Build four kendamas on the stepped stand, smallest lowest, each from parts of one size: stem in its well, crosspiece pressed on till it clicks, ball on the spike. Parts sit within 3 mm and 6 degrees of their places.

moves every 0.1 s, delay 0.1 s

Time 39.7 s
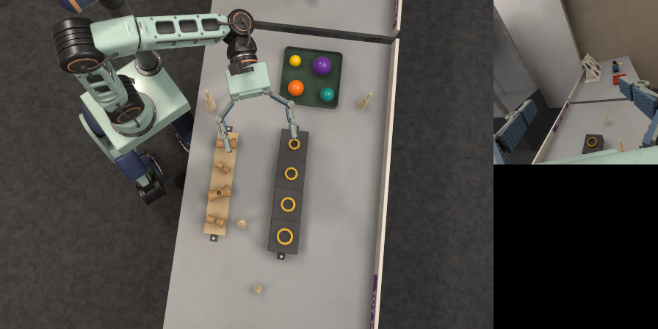C580 R507757307520510402402505481138e413724352

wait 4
Re501500495
hold
hold
Re501500496
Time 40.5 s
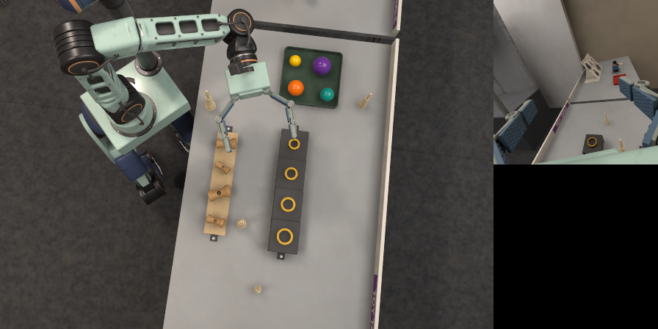C580 R507757307520510403402505480138e413724351

R500499500
hold
R499500500
hold
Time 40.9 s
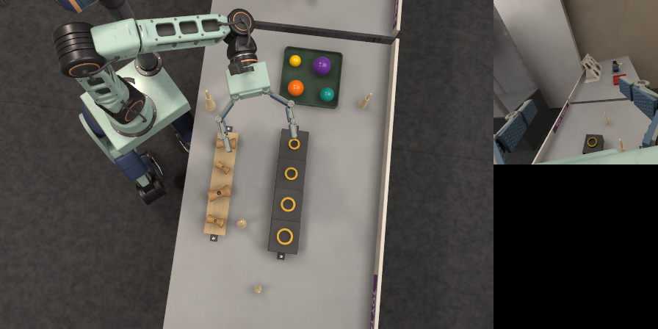C580 R507756307520510402402505481138e414724350

hold
hold
B499499504
B496498512
B492496523
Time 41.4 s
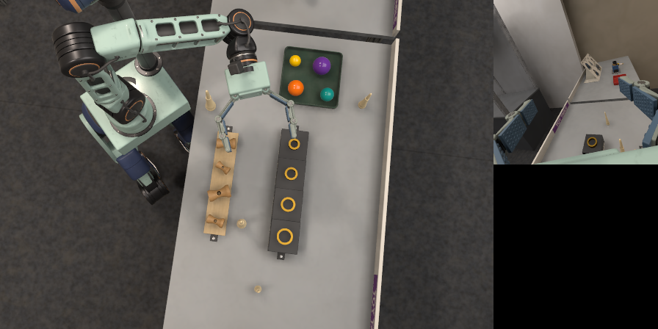C580 R507757308521510403402505480138e413724351

B488494535
B484492545
B481490553
B479488561
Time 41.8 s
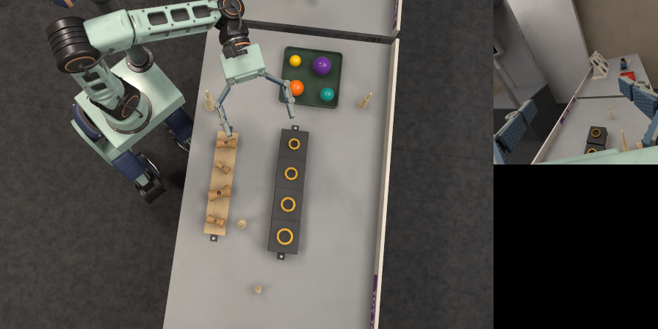C580 R507757323532510406405505469138e407724355

B478487567
B476486572
B475486575
B474486577
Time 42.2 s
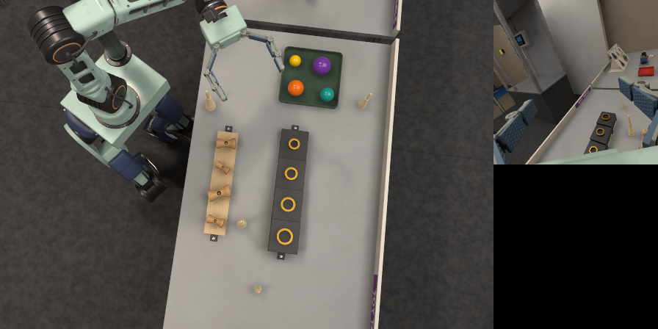C580 R501757350551510414414505449138e397724360

B474485578
B474485577
B476486571
B477487567
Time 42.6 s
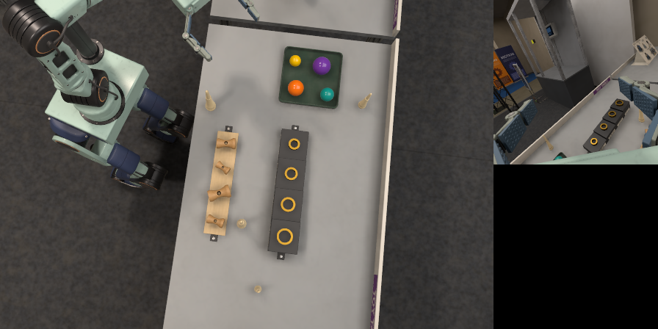C580 R488757377569510429428505431138e385724363

B480489561
B483490553
B485492544
B488494534
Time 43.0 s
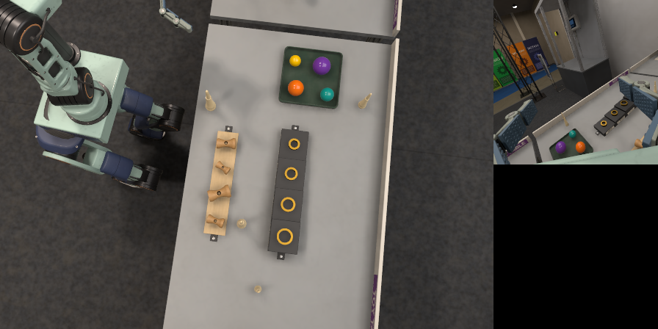C580 R475757396581510442442505419138e376724363

B492496524
B496498512
hold
hold
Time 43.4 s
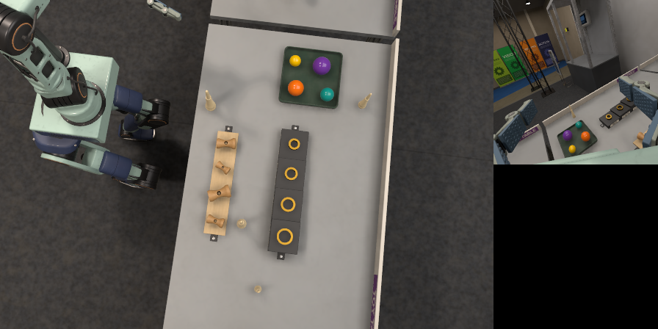C580 R469757401585510447447505415138e374724363

hold
hold
hold
R500501499
R499504495498501502500
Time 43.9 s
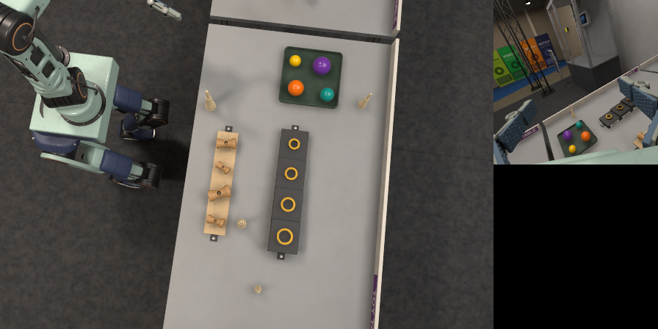C580 R470757401584510447447505416138e374724363

R497510489496504506500
R494517481493507510500
R491523474490509514500
R486529466488511519500
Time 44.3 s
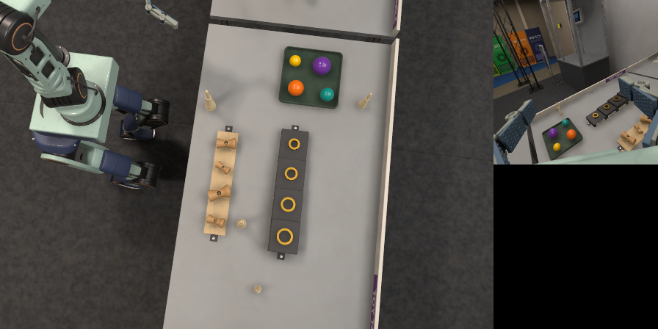C580 R467764393577515439440488421138e374724363

R480533461487513524500
R474536457486514528500
R467538455486516533500
R459538454487517537500
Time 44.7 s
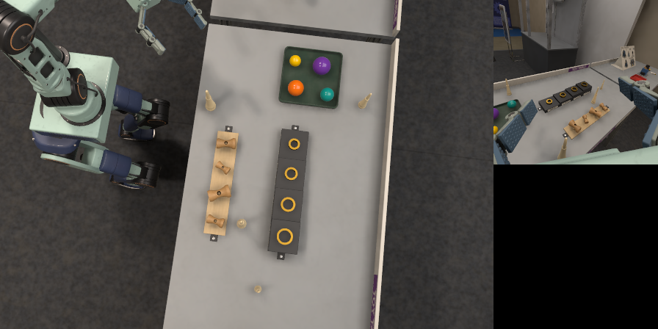C580 R456779375553528420439447441138e374724364

R452537456489517540500
R453534464494516536500
R474535480502512518500
R505539498512506494500
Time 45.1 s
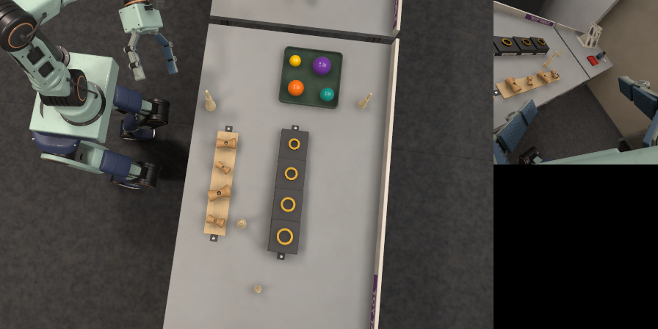C580 R439795360520537409461418458138e375724367

R527542512518502477500
R533542517521502473500e507501506
R530540519522502475500e509501501
R533545522527504473500e510501499
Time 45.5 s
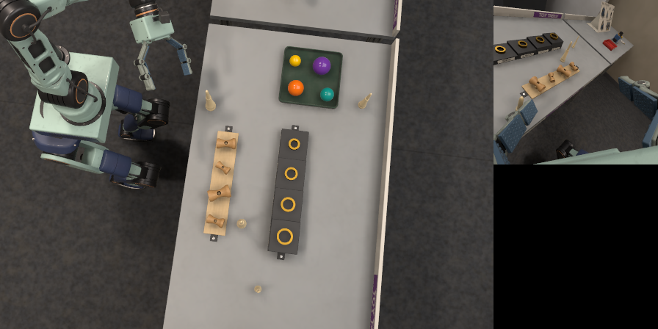C580 R448809364529548417440442445138e376725372

R534550526530505472500e511501501
R528546526529506476500e510501500
R517531520522504485500e505500498
R509520515516502491500e501500498
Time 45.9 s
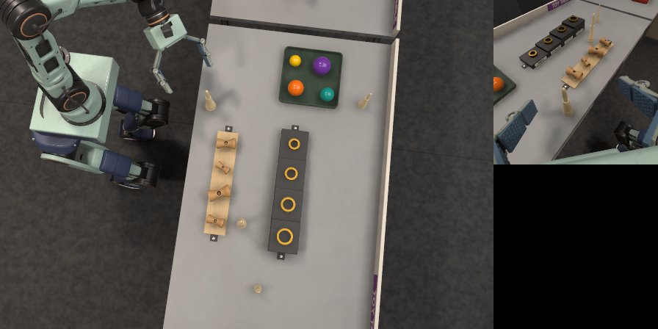C580 R459826373542563435423487437138e381725373

R507515511512502494500e501500498
R505509507508502496500
R502505504
hold
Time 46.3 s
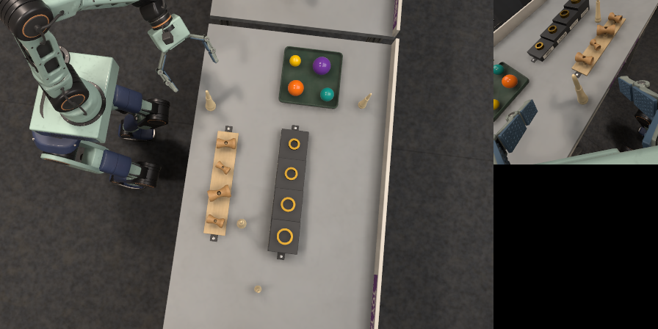C580 R461831377545568442421500439138e382725373

R500500500
hold
hold
R503508496500500500460
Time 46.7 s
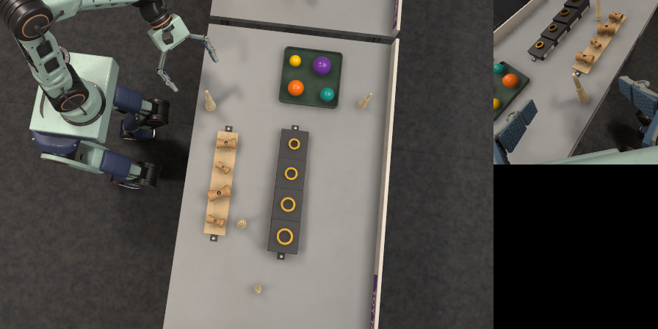C580 R461831377545568442421500439138e382725372

R506517491500500500460
R508527486500499500460
R510532484501499500460
R510532484501500500460
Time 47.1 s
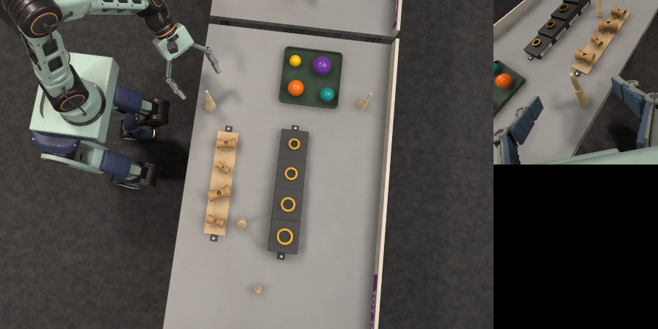C580 R464842371545568443421500438108e389727376

R509527488500500500460
R507522490500499500461
R506517492
R503510496
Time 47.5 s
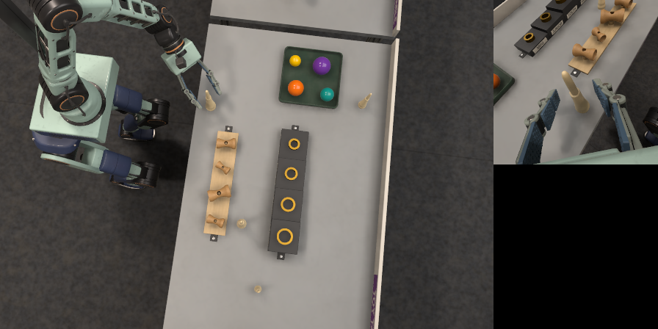C580 R468852367545568443421500438054e398730379

R501503499
hold
hold
R500500500500500500460
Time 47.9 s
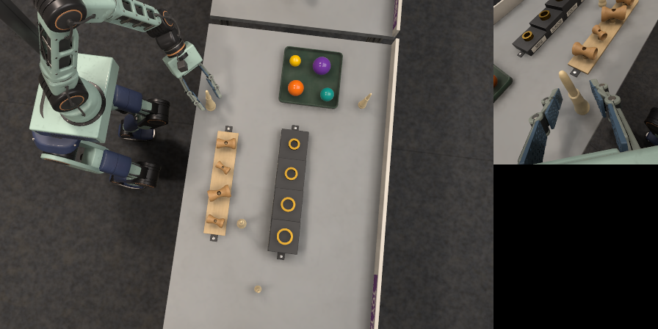C580 R468853367545569443422500438054e398731380

R500500500500500500460
R500500500500500500460
R500500500500500500460
R500500500500500500468
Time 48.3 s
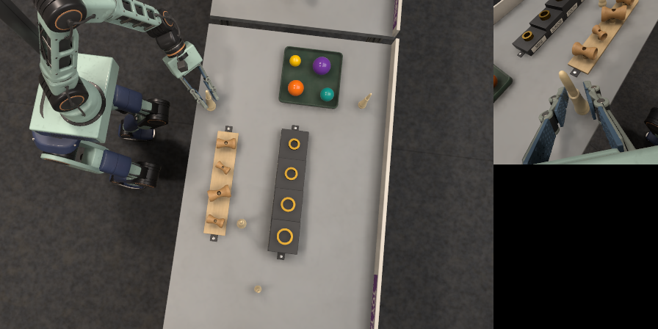C580 R468853366545569443422500438019e398731380

hold
R500498500
R500491500
R502482498
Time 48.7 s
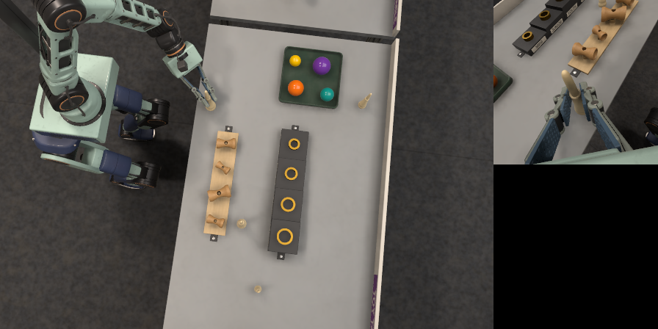C580 R468851366545569443422500438018e397730379

R507474489500499500500
R512469477500497500500
R518473466500496500500
R522479458500495499500
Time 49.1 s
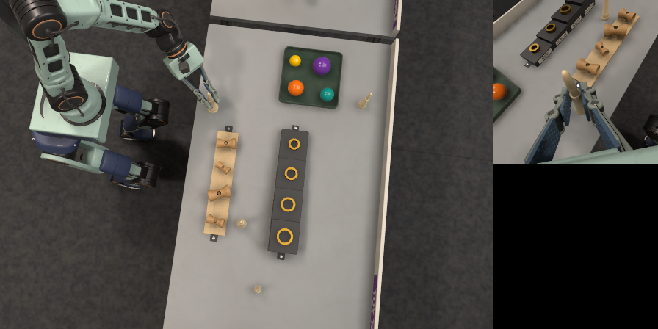C580 R473839357547569445424500435018e387726370

R524484456500495499500
R524484456500495499500
R525485454499495499500
R525487454499495500500
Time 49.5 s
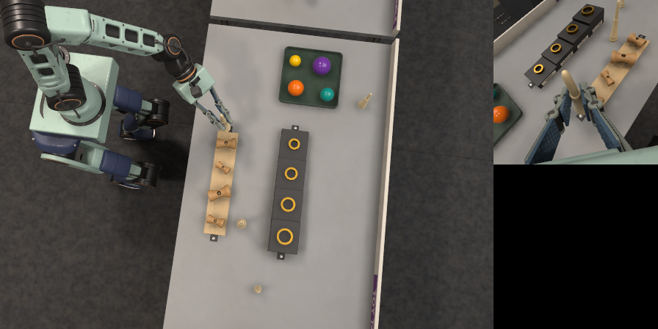C580 R484832338551569449429501430018e384725365

R525489455499494500500
R524490455500494499500
R524491454500495499500
R525491453500495499500
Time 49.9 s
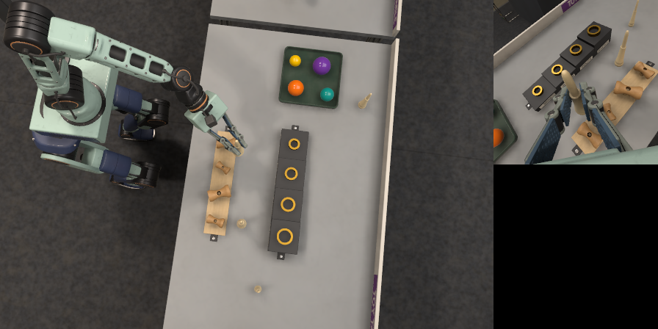C580 R495828318555569453435500424018e388726362

R526493454499495499500
R526495453499495499500
R525497455500495499500
R523498458500495499500
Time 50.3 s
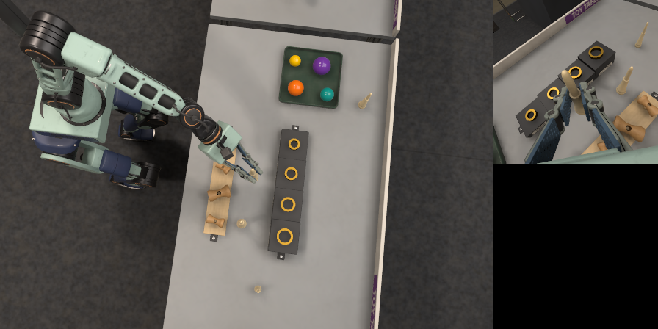C580 R506826298559569457441501419018e397729355

R523499458499495500500
R523501458500495500500
R524503457500495499500
R525505455500495499500
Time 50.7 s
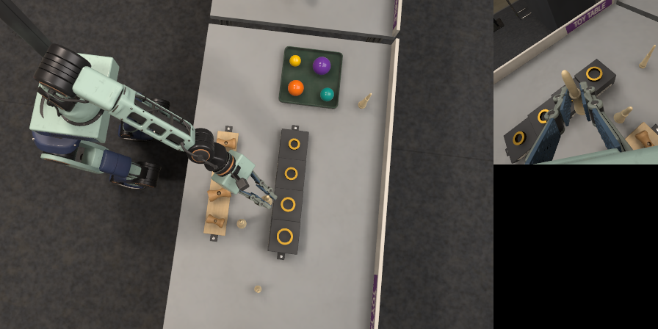C580 R516826279561569461447500415018e403735337

R525509457500495499500e511525451
R524512457500495499500e510529451
R519513464500496499500e506529456
R513512476500497499500
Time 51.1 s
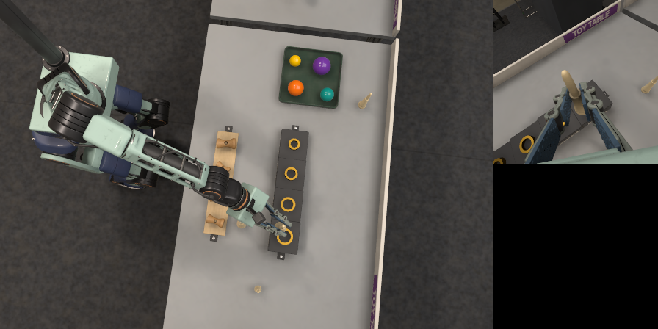C580 R525830261564569466453500412018e407747316

R508508487500498499500
hold
R501501500
hold
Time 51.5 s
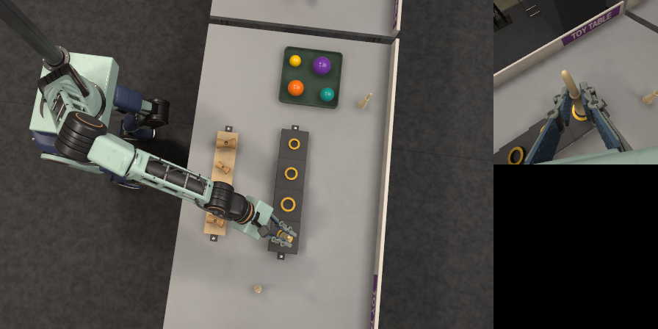C580 R527832257565568467454500411018e407750311

hold
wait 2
R501502502500500501500
R501504503
R501504503499500501500
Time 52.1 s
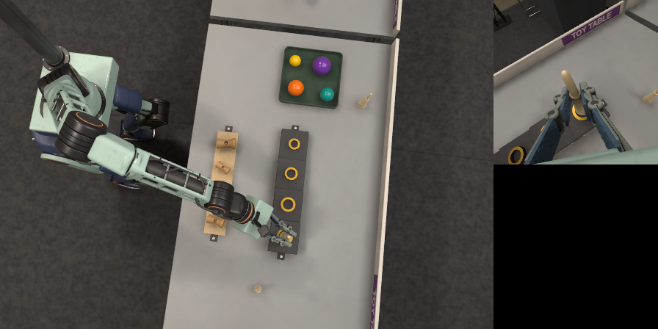C580 R528833258564569467454500411018e408750311

R501504502
R500505501
R500507499
R500506500
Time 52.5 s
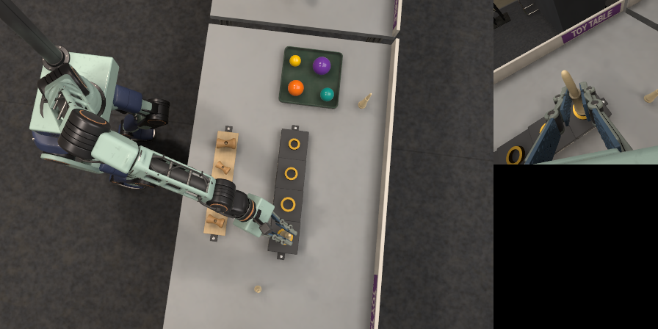C580 R528835258564569466454499411018e410751312

R500505501
R500505501
R500505500
hold
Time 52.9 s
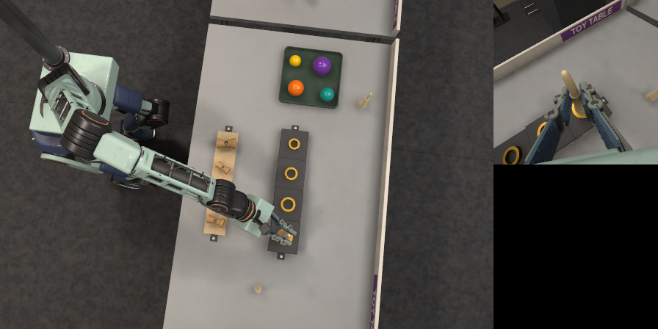C580 R528837258564569466454499411018e411751312

hold
R500500500500500501524
hold
hold
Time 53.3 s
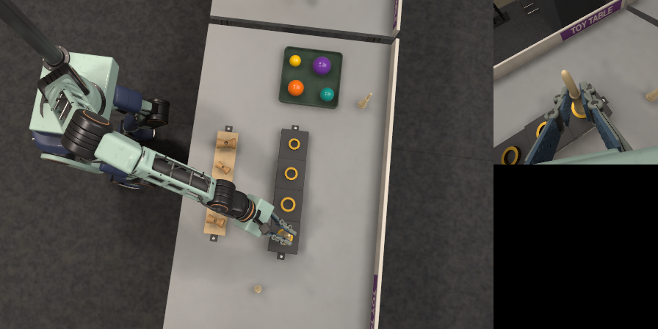C580 R528838258564569466454498411023e411751312

hold
hold
hold
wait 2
R493497503500500500509
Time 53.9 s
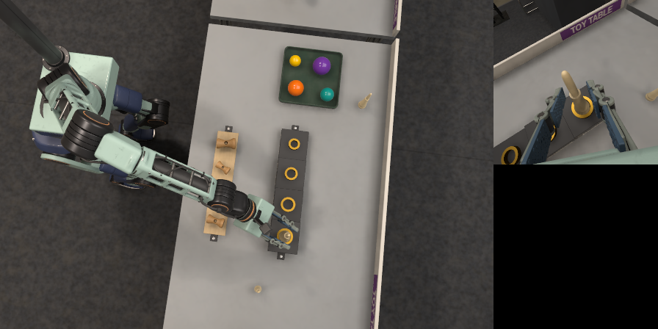C580 R528838258563570466454498411042e411751312

R484494508
R473489514
R464485518501500500500
R458483519501501501500
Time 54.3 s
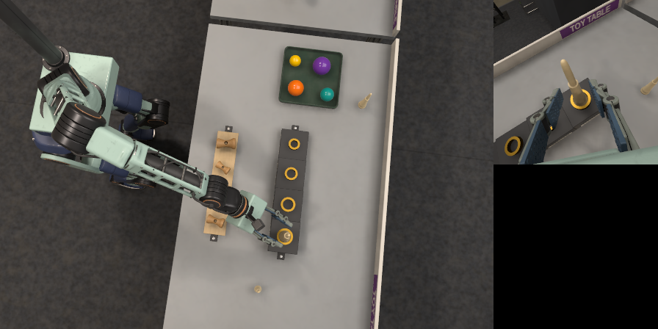C580 R519834263564569466454498411051e402742318

R455483518501503501500
R454485519501504501500
R452490517502505501500
R456504516502505501500
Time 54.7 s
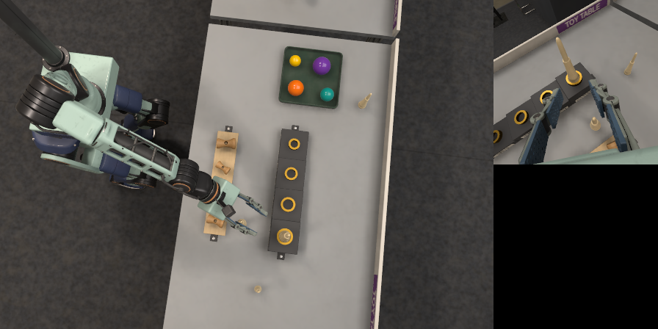C580 R499827271562570464450499413051e388731331

R463517514502505501500
R475521510501504501500
R486518505
R495511503
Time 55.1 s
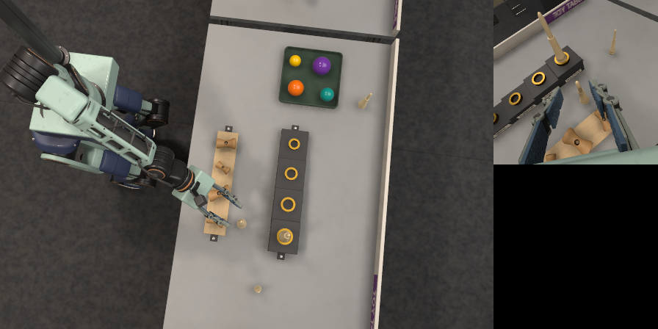C580 R485833276559571461445500417051e388728341

hold
R500500500500501501500
hold
hold
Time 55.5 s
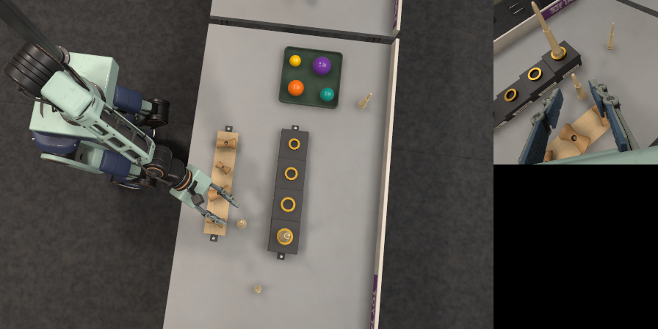C580 R484835276558571461444500417051e389728342

R503507497
R508515494
R514525492
R515529490
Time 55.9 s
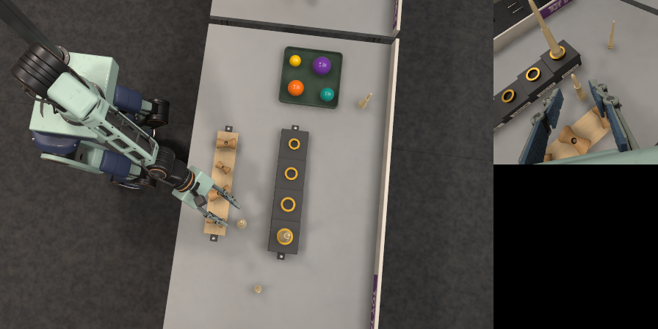C580 R487840274558571461444500417051e397731340

R515529489
R513525490
R510520492
R508515495
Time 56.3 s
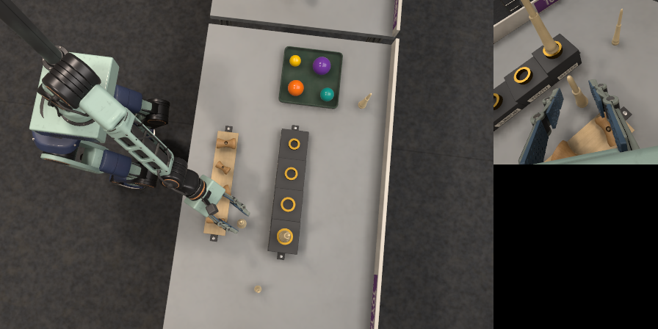C580 R493852270558572461444500417051e410737337

R505509497
hold
hold
hold
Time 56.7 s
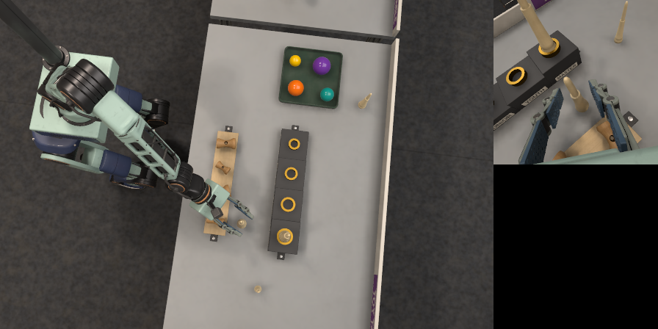C580 R494855269558571461444500417051e412739336

R500500501500500500460
R500500500500500500460
R500500500500500500460
R500500500500500500460
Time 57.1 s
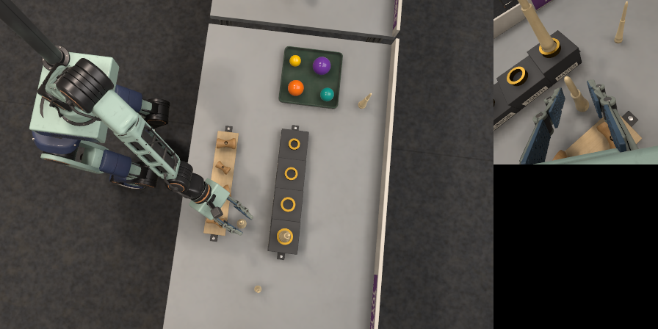C580 R494855269558571461444500417034e412739336

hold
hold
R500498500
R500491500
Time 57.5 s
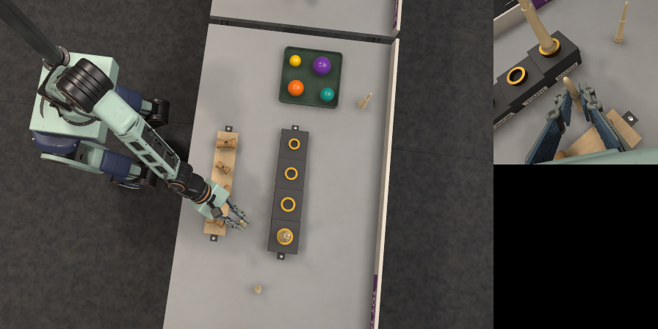C580 R494855269558571461444500417016e412739336

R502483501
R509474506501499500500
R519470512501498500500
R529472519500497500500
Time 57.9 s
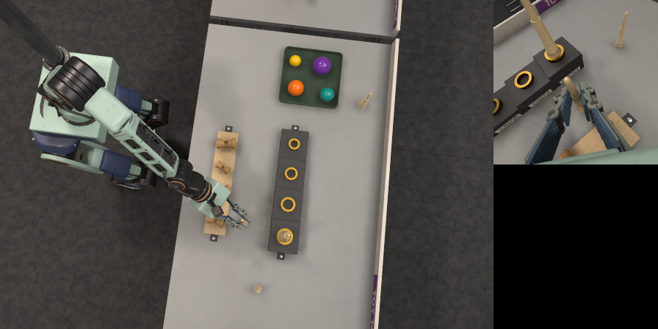C580 R497846271558572462444501417017e405735336

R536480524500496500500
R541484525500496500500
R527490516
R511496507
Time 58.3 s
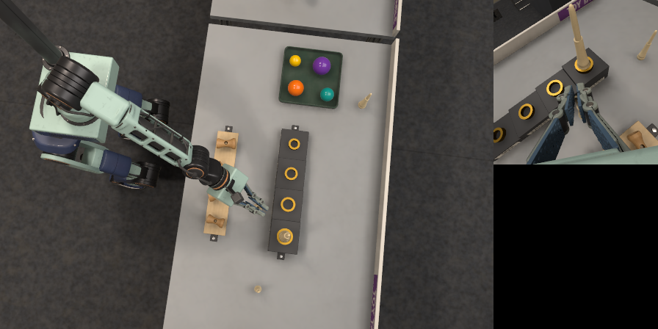C580 R513837281560572465449500414007e407736337

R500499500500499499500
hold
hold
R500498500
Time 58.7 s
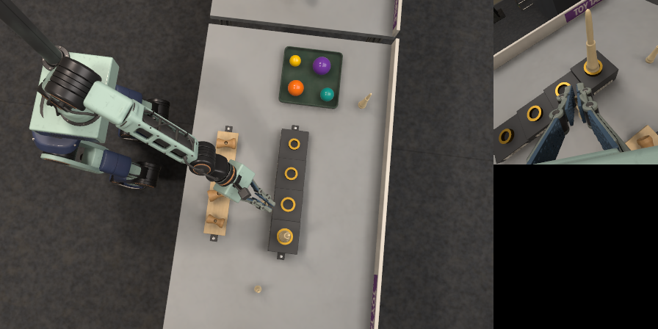C580 R514837281561571465450500414007e407736336

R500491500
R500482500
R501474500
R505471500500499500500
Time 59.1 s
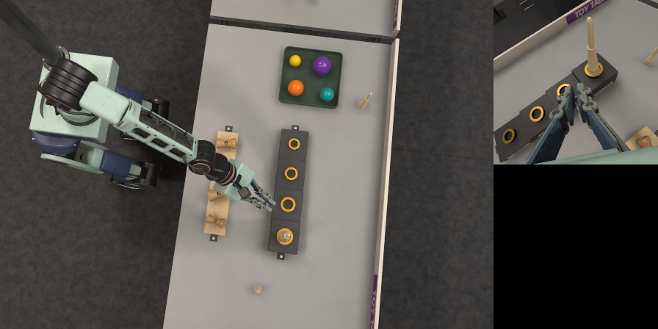C580 R514831281560572465449500414007e403735335

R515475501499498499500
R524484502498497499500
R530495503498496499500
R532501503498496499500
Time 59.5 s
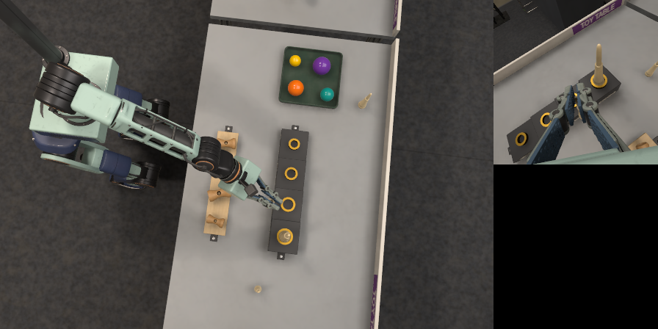C580 R521822282562571466453499412007e404737332

R528504502498496498500
R522504502498497498500
R512501501
hold
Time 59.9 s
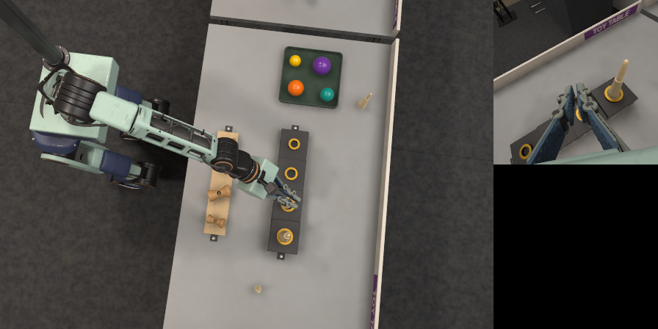C580 R532824283565569467457498410007e411741330

hold
R499500500
hold
R499502499
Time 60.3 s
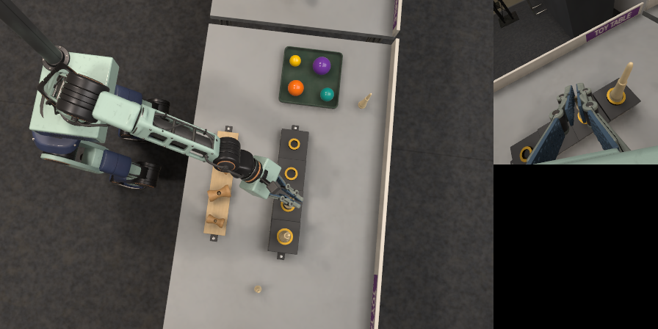C580 R532824283565569467457498410007e411741330

R499504499
R499506499
R500506500
R500505500
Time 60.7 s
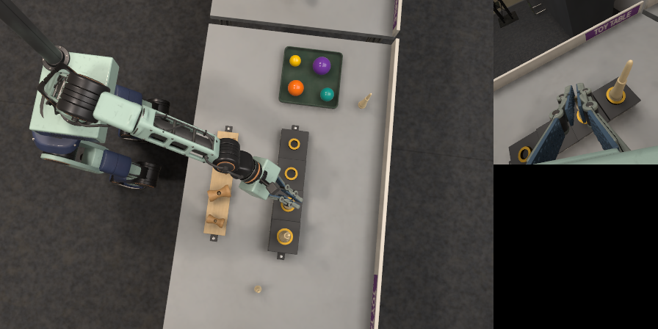C580 R532826282565569467457498410007e411741330

R500505500
R499506500
R499506500
R500506500
